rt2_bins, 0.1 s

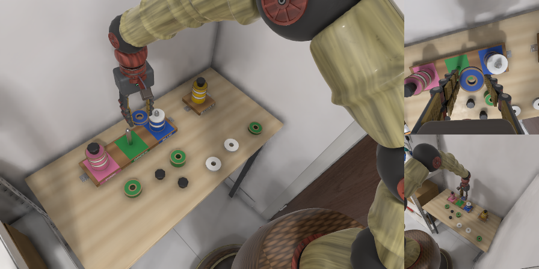R 618 276 148, -1 0 -100, 19 -98 -1, 53. Base. Camera 113 351 793, 48 -30 -82, -37 -92 12

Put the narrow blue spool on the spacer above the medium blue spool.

0 135 114 125 128 128 128 174 128 128 128
